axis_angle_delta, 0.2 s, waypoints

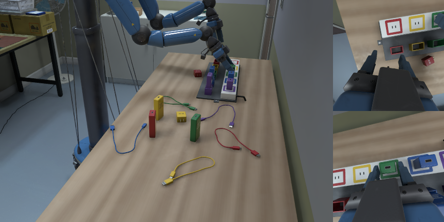R 695 -41 922, 65 0 -76, 0 -100 0, 55. L 601 194 989, 32 -12 -94, -33 -94 0, 63. Base. Camera 726 -1571 1478, -21 85 -48, 97 24 0

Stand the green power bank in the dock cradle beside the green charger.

right position: -0.2 0.0 0.9
left position: 0.0 0.0 0.0
base: 0.0 0.0 0.0
